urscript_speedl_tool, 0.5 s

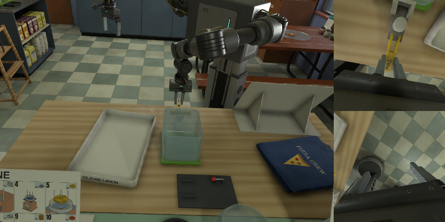R -281 439 1384, 0 100 0, -72 0 69, 110. L 106 688 1076, 0 100 0, -100 0 0, 21. Base. Camera 781, 4 57 82, 100 -6 0

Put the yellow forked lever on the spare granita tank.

speedl(in_tool([0.000, 0.000, 0.000, 0.00, 0.00, 0.00]), a=5) # right
rq_move(0) # right
speedl(in_tool([0.023, 0.001, 0.004, 0.00, 0.00, 0.00]), a=5) # left
rq_move(226) # left
set_base([0.000, 0.000, 0.000])
